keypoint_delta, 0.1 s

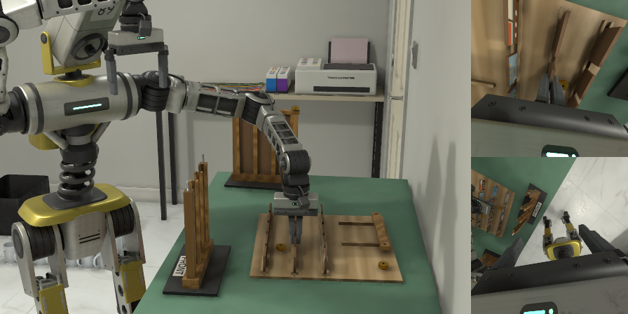R -216 273 1400, 0 100 0, -81 0 -58, 110. L 147 708 1537, 0 100 0, -100 0 10, 5. Base. Camera 762, 0 30 95, 100 1 0

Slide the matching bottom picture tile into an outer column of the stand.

R500500500 L493460500495499501504499500 B500500500
